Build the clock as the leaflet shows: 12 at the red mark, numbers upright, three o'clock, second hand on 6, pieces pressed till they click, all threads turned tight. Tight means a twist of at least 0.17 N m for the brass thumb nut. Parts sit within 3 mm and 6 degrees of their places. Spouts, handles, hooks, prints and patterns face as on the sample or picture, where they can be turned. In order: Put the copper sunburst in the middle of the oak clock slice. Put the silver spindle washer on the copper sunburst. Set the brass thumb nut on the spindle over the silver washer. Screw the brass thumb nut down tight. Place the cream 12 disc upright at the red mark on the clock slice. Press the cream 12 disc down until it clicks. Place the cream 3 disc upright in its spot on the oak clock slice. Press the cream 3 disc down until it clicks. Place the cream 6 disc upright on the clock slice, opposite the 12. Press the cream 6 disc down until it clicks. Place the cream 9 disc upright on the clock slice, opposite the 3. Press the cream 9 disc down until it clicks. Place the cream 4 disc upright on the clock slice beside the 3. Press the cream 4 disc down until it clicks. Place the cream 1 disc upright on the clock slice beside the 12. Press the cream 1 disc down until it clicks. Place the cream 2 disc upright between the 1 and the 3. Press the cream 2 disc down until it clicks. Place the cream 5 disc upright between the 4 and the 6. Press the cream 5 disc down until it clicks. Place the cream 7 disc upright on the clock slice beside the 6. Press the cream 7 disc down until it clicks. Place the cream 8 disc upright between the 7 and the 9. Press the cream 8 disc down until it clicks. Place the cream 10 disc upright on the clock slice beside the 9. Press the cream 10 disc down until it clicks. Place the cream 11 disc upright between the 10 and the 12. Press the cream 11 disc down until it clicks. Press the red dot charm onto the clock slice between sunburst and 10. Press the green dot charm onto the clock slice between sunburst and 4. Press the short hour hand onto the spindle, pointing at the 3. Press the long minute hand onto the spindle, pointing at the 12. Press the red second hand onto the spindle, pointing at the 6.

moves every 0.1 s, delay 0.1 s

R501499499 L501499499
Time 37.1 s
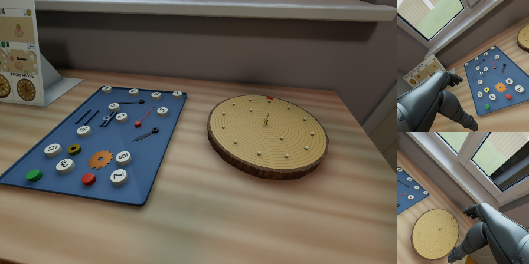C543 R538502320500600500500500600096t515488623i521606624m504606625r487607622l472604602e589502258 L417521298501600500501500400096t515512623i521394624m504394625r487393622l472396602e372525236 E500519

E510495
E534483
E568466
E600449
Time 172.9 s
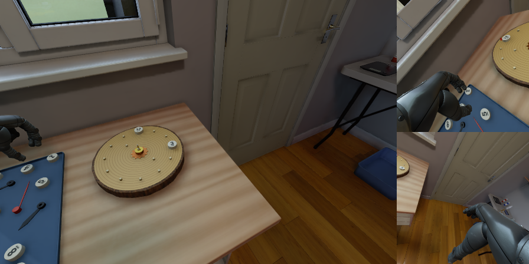C541 R595530273500600501504499600096t515488623i521606624m504606625r487607622l472604602e634542221 L376591331501600500506500400038t515479625i523427626m506427625r490459566l479461560e361558232 E503529

L431508483
L432510483
L432513484500501501500
L434516484
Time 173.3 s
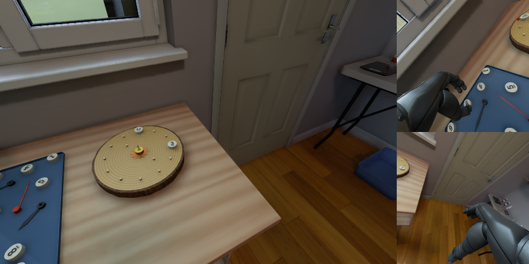C541 R595530273500600501504499600096t515488623i521606624m504606625r487607622l472604602e634542221 L348595324501600500505500400038t515479625i523427626m506427625r490459566l479461560e360557225 E503529

L442521486
L451524488
L468524492
L483521496
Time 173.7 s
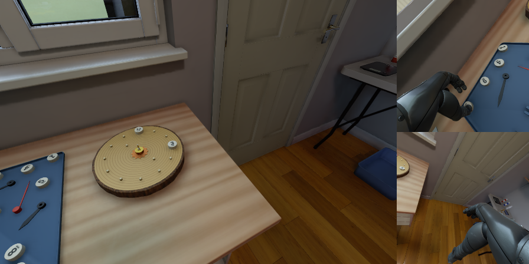C541 R595530273500600501504499600096t515488623i521606624m504606625r487607622l472604602e634542221 L324603318501600500504500400038t515479625i523427626m506427625r490459566l478461560e360558227 E503529

L494514499
L499507499
L501502500
hold
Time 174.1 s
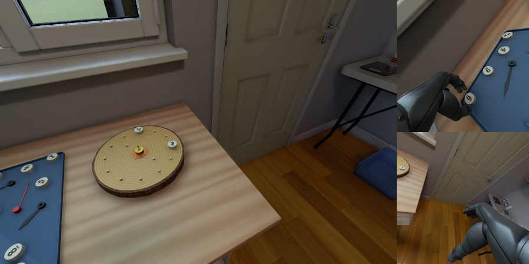C541 R595530273500600501504499600096t515488623i521606624m504606625r487607622l472604602e634542221 L319610317500600500504500400038t515479625i523427626m506427625r490459566l478461560e361559229 E503529

hold
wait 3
L502498500
hold
L502498501
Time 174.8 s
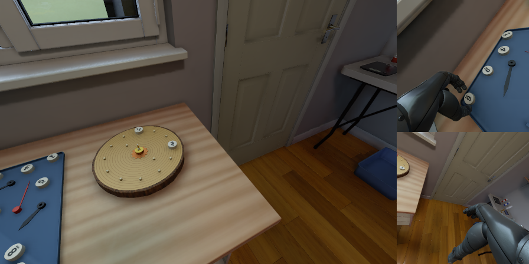C541 R595530273500600501504499600096t515488623i521606624m504606625r487607622l472604602e634542221 L319610317500600500504500400038t515479625i523427626m506427625r490459566l479461560e361559229 E503529

hold
hold
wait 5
L501500499
L501503499
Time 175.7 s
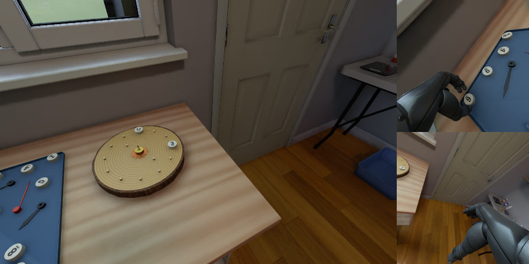C541 R595530273500600501504499600096t515488623i521606624m504606625r487607622l472604602e634542221 L319610317500600500504500400038t515479625i523427626m506427625r490459566l478461560e360559229 E503529

L500505500
L500506500
L501506500t500495500i500503500m500503500
Lt500493500i500506500m500505500
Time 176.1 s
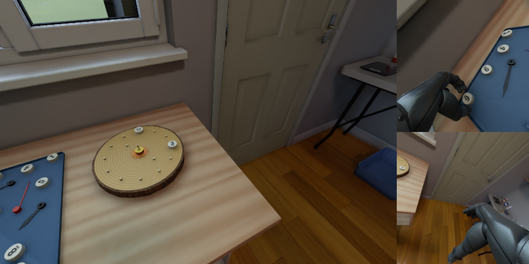C541 R595530273500600501504499600096t515488623i521606624m504606625r487607622l472604602e634542221 L319613317500600500504500400038t515479625i523427626m506427625r490459566l478461560e361559229 E503529

L501501500t500493500m500505500
Lt500494500i500506500m500505500
Lt500495500i500506500m500505500
Lt500500499i500503500m500505500
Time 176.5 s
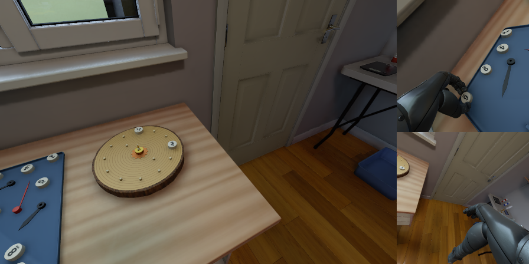C541 R595530273500600501504499600096t515488623i521606624m504606625r487607622l472604602e634542221 L319613317500600500504500400024t515472625i524433626m506433625r490459566l478461560e360559229 E503529

Lt500498499i500502499m500501500
Lt500493498i500503499m500501499r500500498l500500498
Lr500500497
Ll501500497
Lr500500497
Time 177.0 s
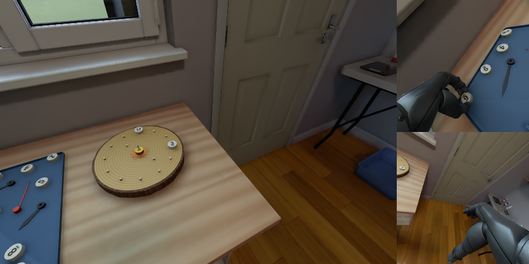C541 R595530273500600501504499600096t515488623i521606624m504606625r487607622l472604602e634542221 L320614317500600500504500400022t515471624i524434626m506434625r490459564l478461558e360559229 E503529

Lt501494499i499503499r500500497l501499498
Ll500500498
hold
Lr499499498l500499498
hold
